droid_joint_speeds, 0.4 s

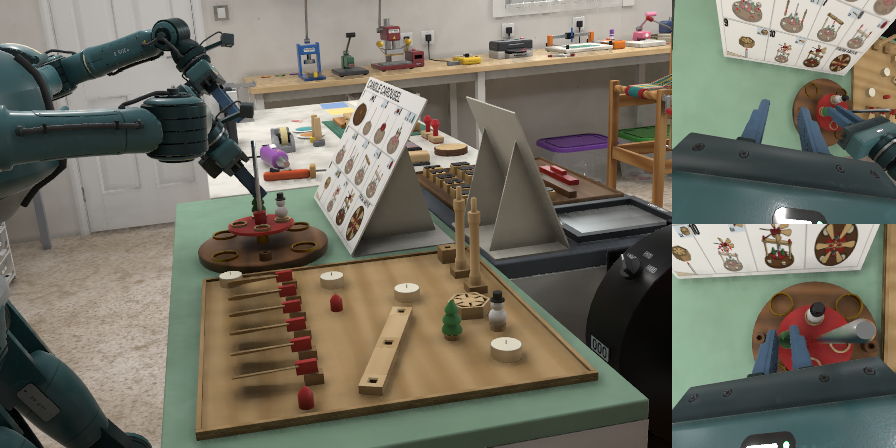R joints 85 -14 -92 81 -129 82 83, 451 197 108, 54 16 -83, 26 -96 -1, 17. L joints 102 94 -86 119 -85 68 22, 430 379 225, 54 -24 -81, -13 -97 20, 38. Torso joints 404. Base. Camera 429 -1167 450, 12 95 -29, 99 -14 -8

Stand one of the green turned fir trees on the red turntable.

[-0.01, 0.00, -0.01, -0.01, -0.01, -0.01, 0.00, 0.93, 0.00, 0.00, 0.00, 0.00, 0.00, 0.00, 0.00, 0.65, 0.000, 0.000, 0.000, 0.000]
